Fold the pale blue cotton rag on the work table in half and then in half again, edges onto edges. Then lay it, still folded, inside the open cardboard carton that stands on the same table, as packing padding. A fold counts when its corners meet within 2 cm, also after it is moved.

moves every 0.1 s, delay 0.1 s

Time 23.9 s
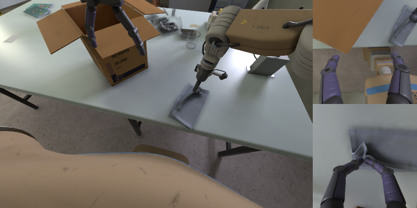C560 R551616340499600500449500414001t500490645i500507644e570526290 L472550325500600500597500477126t500575646i500426647e426478293 E514560

hold
R501499498
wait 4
R495500498
R490501498
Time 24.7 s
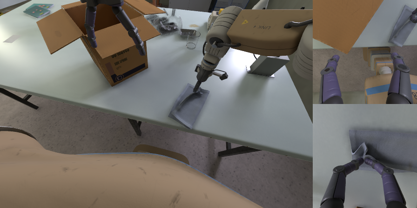C560 R551616340499600500449500414001t500490645i500507644e570527290 L472550325500600500597500477126t500575646i500426647e426478293 E514560

R492501498
hold
hold
hold
Rt500510495i500488494
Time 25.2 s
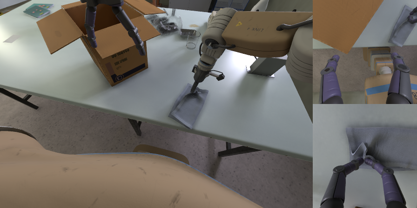C560 R549617340499600500449500414001t500489645i500507644e568527290 L472550325500600500597500477126t500575646i500426647e426478293 E514560

Rt500504498i500496498
Rt500497500i500506501
Rt500494501i500509502
Rt500494501i500510502
Ri500506502
R500498498t500491500i500510501
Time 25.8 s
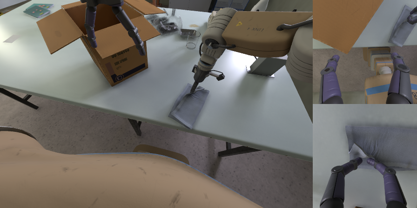C560 R549617340499600500449500414014t500484646i500515646e568527290 L472550325500600500597500477126t500575646i500426647e426478293 E514560

R500497498
R501495498t500489500i500511500
R501493498t500491500i500510500
R502490497
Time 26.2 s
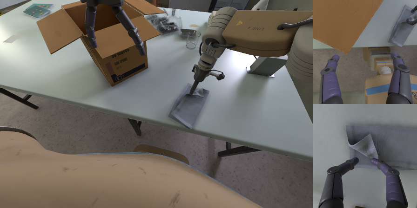C560 R549616340499600500449500414035t500474646i500525647e568526290 L472550325500600500597500477126t500575646i500426647e426478293 E514560

R503486497i500504500
R504483496
R504482495
R504485496
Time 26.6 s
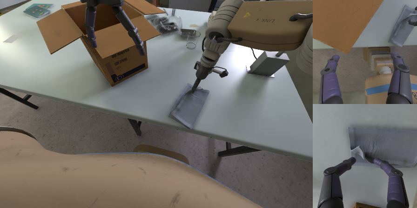C560 R550611339499600500449500414045t500469646i500530647e571522289 L472550325500600500597500477126t500575646i500426647e426478293 E514560

hold
hold
hold
hold
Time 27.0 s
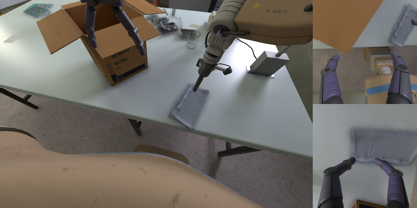C560 R550608339499600500449500414045t500469646i500530647e571521289 L472550325500600500597500477126t500575646i500426647e426478293 E514560

R510502492500500501500
R521505486501500502500e532495496
R530508482502500503500
R531510480502500504500
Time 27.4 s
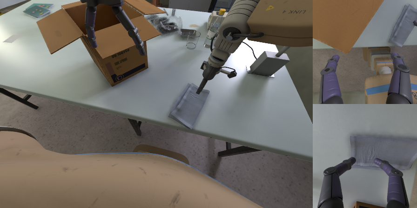C560 R557610335497600502449500414045t500469646i500530647e583519287 L472551325500600500597500477126t500575646i500426647e426478293 E514560

R524515483
R512517490
R504516496500500500500
R500512498
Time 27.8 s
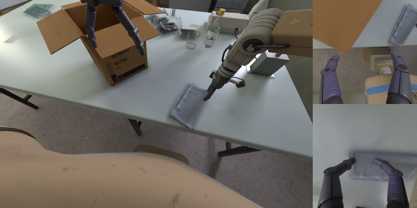C560 R564617330494600503449499414045t500469646i500530647e592522285 L472551325500600500597500477126t500575646i500426647e426478293 E514560

R499507500501499500500
R497502501501498500500
R495499501500497500500
R494498502500496500500
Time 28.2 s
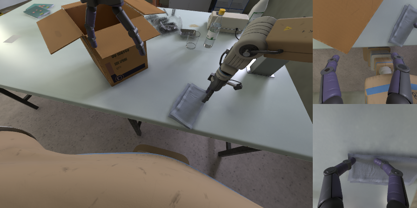C560 R563619331494600503451500413045t500469646i500530647e591524286 L472550325500600500597500477126t500575646i500426647e426478293 E514560

R494498502500496500500
R495499501500497500500
R495499501500497500500
R495499501500497500500
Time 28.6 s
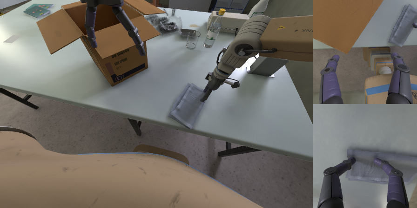C560 R560619332494600502455500410045t500469646i500530647e589524287 L472551325500600500597500477126t500575646i500426647e426478293 E514560

hold
hold
R500498499
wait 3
R500499499
hold
hold
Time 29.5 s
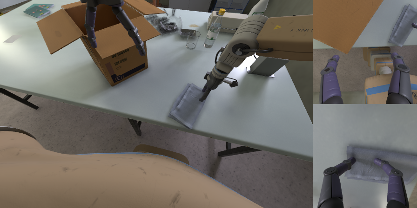C560 R560619333494600502457499410045t500469646i500530647e587524287 L472551325500600500597500477126t500575646i500426647e426478293 E514560

hold
R503494497501501501500
R507490495501504501500
R513491491501507500500
R517495488500509500500
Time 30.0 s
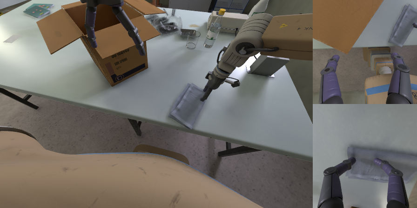C560 R561617332493600503454500411045t500469646i500530647e592522285 L472551325500600500597500477126t500575646i500426647e426478293 E514560

R518500488500510500500
R514505491500509500500
R507508494
R501508498500502500500
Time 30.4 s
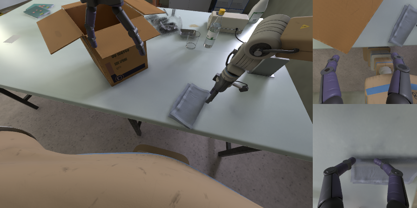C560 R568618328494600505443500418045t500469646i500530647e598523283 L472550325500600500597500477126t500575646i500426647e425478293 E514560

R497504500500499500500
R495501502500497500500
R494498503500496500500
R493499503500496500500
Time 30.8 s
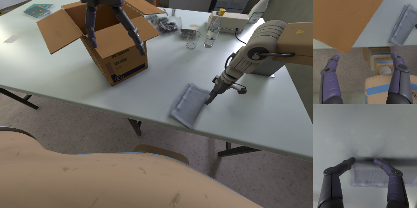C560 R567620329494600504444500417045t500469646i500530647e596525284 L472551325500600500597500477126t500575646i500426647e426478293 E514560

R494498503500496500500
R494499503500495500500
R494498503500495500500
R494499502500496500500
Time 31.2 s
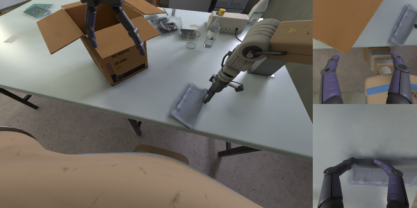C560 R564620330494600503450500413045t500469646i500530647e593525285 L472551325500600500597500477126t500575646i500426647e426478293 E514560

R494499502500496500500
R494499502500496500500
hold
hold
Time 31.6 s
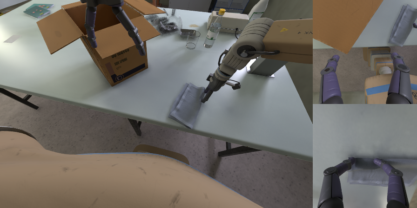C560 R562620332493600503455499411045t500469646i500530647e590525286 L472551325500600500597500477126t500575646i500426647e426478293 E514560

hold
R502493498501501501500i500499500
R502487498502501503500t500505499i500491498
R500482503503501505500t500511498i500484496
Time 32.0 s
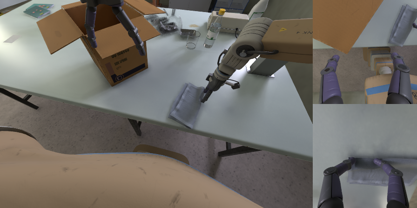C560 R562619331493600504454500411044t500469646i500530647e593524285 L472551325500600500597500477126t500575646i500426647e426478293 E514560

R495482510502502508500t500514497i500479494
R488486520502502510500t500499501i500504501
R483492527501502511500
R483497524501501509500
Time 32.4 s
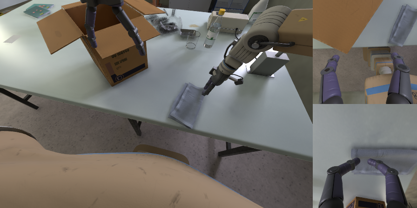C560 R559613338481598507452497412023t500478645i500518644e592524286 L472551325500600500597500477126t500575646i500426647e426478293 E514560

R490499512
R497499502501500502500
hold
hold
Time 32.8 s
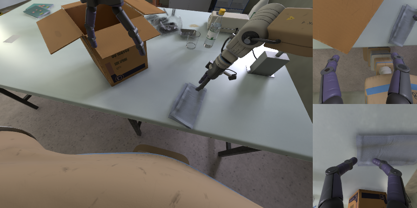C560 R555613343475596507452494412037t500473646i500527646e590526286 L472551325500600500597500477126t500575646i500426647e426478293 E514560

R496501504500500502500
R492504509500500503500
R489507514499501505500
R488508516499501505500
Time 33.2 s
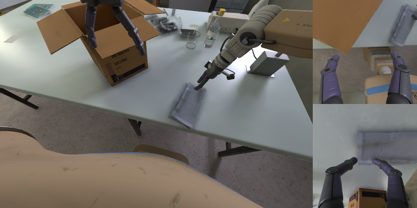C560 R553614346472596507452492412037t500473646i500527646e585529288 L472551325500600500597500477126t500575646i500426647e426478293 E514560

R487509516500501505500
R489509513500501505500
R494508507
R497508502
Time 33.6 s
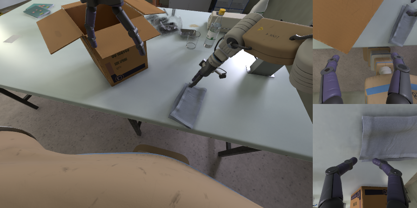C560 R548619352465593506452487413037t500473646i500527646e574538290 L472551325500600500597500477126t500575646i500426647e426478293 E514560

R500506499501500500500
R501505497
R501502497
R500500497
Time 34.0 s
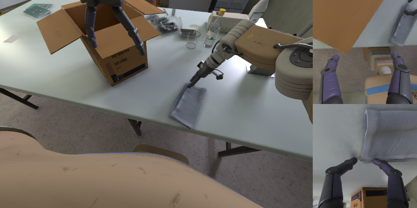C560 R547621353465593506452488413037t500473646i500527646e574540290 L472551325500600500597500477126t500575646i500426647e426478293 E514560

Rt500504499i500495499
R499500496499500501500t500507498i500490497
R499500495t500511497i500485496
R499499495499500501500t500507499i500490498
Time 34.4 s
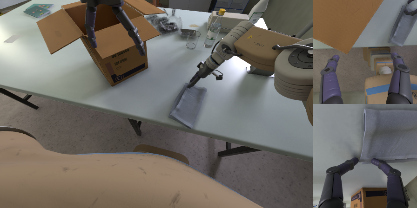C560 R547622352464593506452487413023t500480644i500519644e573540290 L472551325500600500597500477126t500575646i500426647e426478293 E514560

R499498495t500505499i500494499
R499498495500500500500t500503500i500496500
Ri500499501
Rt500500501i500501501
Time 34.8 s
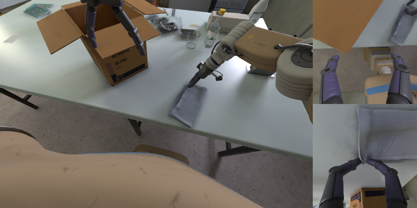C560 R547622352464593505452486413011t500485644i500513644e574540290 L472551325500600500597500477126t500575646i500426647e426478293 E514560

Ri500502502
R500498497
Rt500500501i500502501
hold
Rt500499501i500502501
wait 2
R500499496
hold
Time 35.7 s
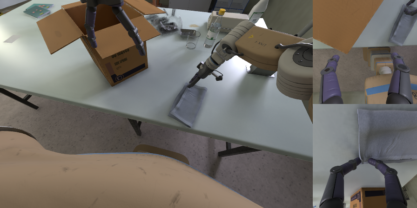C560 R547622352464593505452486413016t500483646i500516646e575539290 L472551325500600500597500477126t500575646i500426647e426478293 E514560

hold
hold
R501498497502500499500
R501497496505500497500i500501501
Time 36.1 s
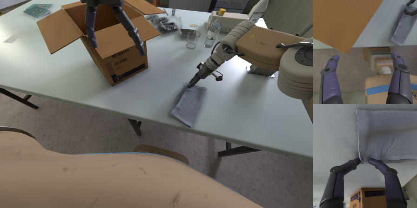C560 R547622351464593505452486413016t500483646i500516646e576539290 L472551325500600500597500477126t500575646i500426647e426478293 E514560

R500497495506500496500t500503499i500495499
R499496495506500496500t500507497i500489496
R498496495505500497500t500510496i500485494
R499497496504500498500t500509497i500488495
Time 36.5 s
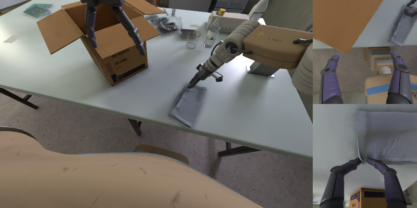C560 R546621350469594513452496413007t500487644i500511644e583535289 L472551325500600500597500477126t500575646i500426647e426478293 E514560

R499498496503500499500
R499498496i500491497
R499498497501500500500t500506498
hold
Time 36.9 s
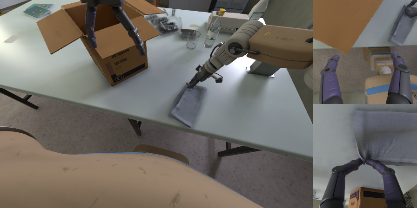C560 R546621350470594516452500412002t500489644i500508644e586534288 L472551325500600500597500477126t500575646i500426647e426478293 E514560

R500499498t500507498i500490496
R500499498
hold
Rt500508497i500489495
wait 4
R500498499
hold
hold
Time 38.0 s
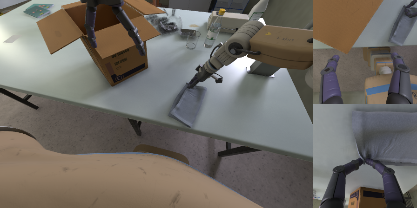C560 R546620350470594517452500412002t500490644i500508644e586534288 L472551325500600500597500477126t500575646i500426647e426478293 E514560

hold
R499496498
R498493498
R497489499
R496488499
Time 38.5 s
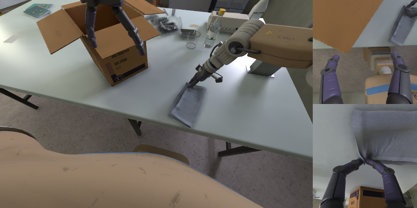C560 R545619350470594517452500412002t500490644i500508644e586533288 L472551325500600500597500477126t500575646i500426647e426478293 E514560

R494491501
R491495502
R490498503
R492499502
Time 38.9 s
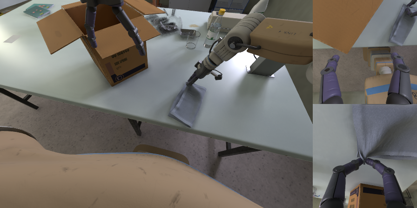C560 R542616351470594517452500412002t500490644i500509644e582532289 L472551325500600500597500477126t500575646i500426647e426478293 E514560

R496500500
R499499499
hold
hold
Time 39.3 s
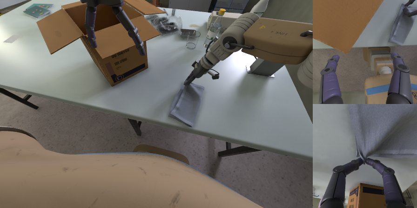C560 R541617352470594517452500412002t500490644i500509644e581533289 L472551325500600500597500477126t500575646i500426647e426478293 E514560

hold
R499499499
R497500500500499500500
R496502501
R495503501500499500500
R497504500
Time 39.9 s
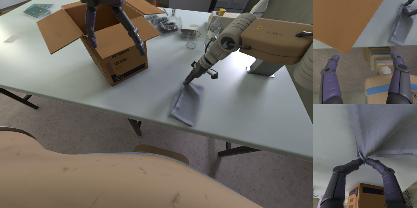C560 R540617352470594516453500412002t500490644i500509644e578534290 L472551325500600500597500477126t500575646i500426647e426478293 E514560

R499505499
R500505499
R500504499
Rt500504498i500493497
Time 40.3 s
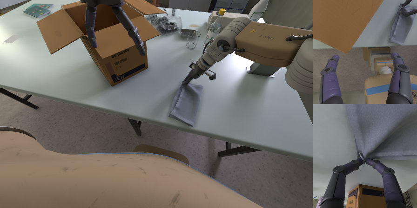C560 R539620353470594516453500412002t500490644i500509644e576536290 L472551325500600500597500477126t500575646i500426647e426478293 E514560

Rt500497500i500502500
Rt500493502i500508502
Rt500492502i500509502
Ri500508502
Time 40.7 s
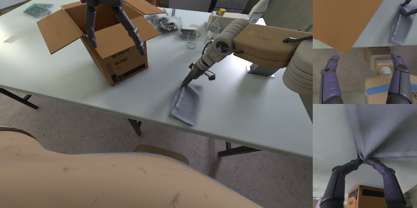C560 R539620353470594516453500412010t500486645i500512645e576536290 L472551325500600500597500477126t500575646i500426647e426478293 E514560

Rt500494500i500508501
R501498498t500493500i500508500
Ri500506500
Rt500497500
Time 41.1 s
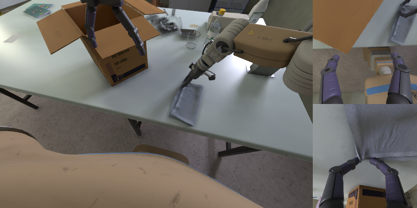C560 R539620353470594516453500412028t500477646i500522647e577536290 L472551325500600500597500477126t500575646i500426647e426478293 E514560

R500498498t500495500i500505500
R500496498
R500494498
R501491497500500499500
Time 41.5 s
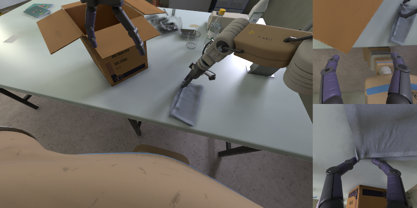C560 R539620353470594516453500412038t500472646i500527647e577535290 L472551325500600500597500477126t500575646i500426647e426478293 E514560

R502488497499500498500
R503484497499500498500
R502482497499500498500
R502483496499500498500
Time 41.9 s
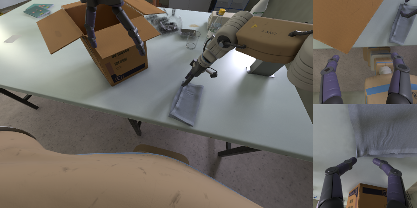C560 R540615353472595515453500412039t500472646i500528647e576531290 L472551325500600500597500477126t500575646i500426647e426478293 E514560

R502486496499500498500
hold
R501496498
hold
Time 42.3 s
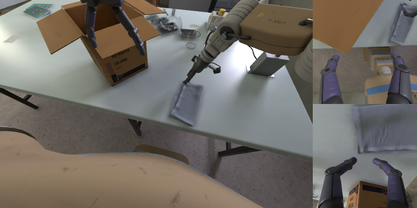C560 R540610352474596514453500412039t500472646i500528647e575529290 L472551325500600500597500477126t500575646i500426647e426478293 E514560

hold
R497499485499499499500t500501500i500499500
R494498472498498498500t500505499i500494499
R492497461498497497500t500501500i500499500
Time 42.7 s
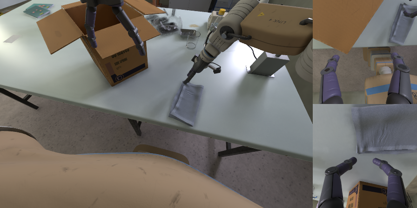C560 R539610349475596513454500411039t500472646i500527647e579527289 L472551325500600500597500477126t500575646i500426647e426478293 E514560

R490497456498497496500t500505499i500493499
R489497452498497496500t500499500i500501500
R489498451498497496500
R489498452497497496500
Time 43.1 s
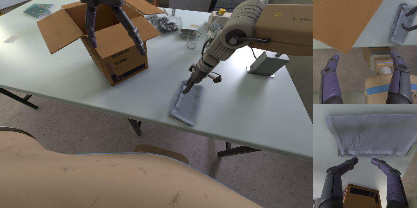C560 R535610331480597510457501410032t500475646i500523646e587524287 L472551325500600500597500477126t500575646i500426647e426478293 E514560

R489498454497497497500
R490498459497497497500
R492498466498498497500
R495499479
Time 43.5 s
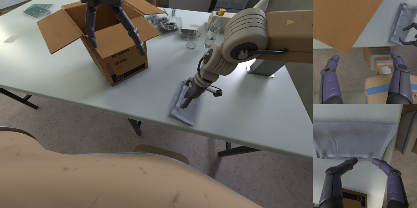C560 R531609313484598507461500408035t500474646i500525646e588522287 L472551325500600500597500477126t500575646i500426647e426478293 E514560

R498499492
hold
hold
R500505498
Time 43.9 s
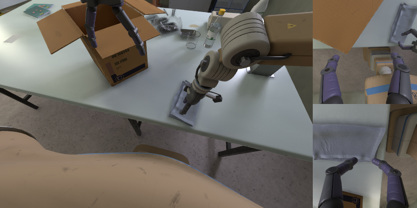C560 R530609310485599506461500408035t500474646i500525646e588523287 L472551325500600500597500477126t500575646i500426647e426478293 E514560

R499511497
R499517497
R499519498
R499519498
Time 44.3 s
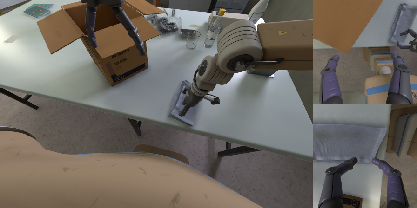C560 R530615310485599506461500408035t500474646i500525646e587527288 L472551325500600500597500477126t500575646i500426647e426478293 E514560

R499516498
R500512498
R501508498
hold
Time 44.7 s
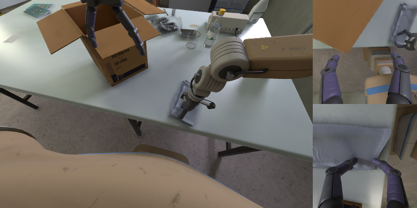C560 R530621309485599506461500408035t500474646i500525646e586531288 L472551325500600500597500477126t500575646i500426647e426478293 E514560

Ri500501501
R500501499
Rt500504501i500496501
Rt500504500
Rt500504500
